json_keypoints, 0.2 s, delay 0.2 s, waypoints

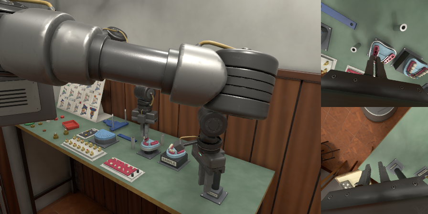R 502 -268 138, 0 1 -100, 15 99 1, 23. L 505 191 91, 0 0 -100, 67 -74 0, 6. Base. Camera 115 -726 587, 43 84 -34, 89 -45 2
{"right": {"points": [502.3, -268.9, 258.2, 499.3, -289.1, 138.0, 505.6, -247.0, 138.3]}, "left": {"points": [505.3, 190.6, 210.7, 514.3, 180.9, 90.7, 496.5, 200.5, 90.7]}, "base": [0.0, 0.0, 0.000]}

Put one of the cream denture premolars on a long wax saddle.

{"right": {"points": [502.9, -268.4, 258.0, 499.3, -289.2, 138.0, 505.9, -247.1, 138.0]}, "left": {"points": [505.4, 190.4, 199.0, 512.4, 183.2, 79.0, 499.0, 198.0, 79.0]}, "base": [0.0, 0.0, -0.001]}
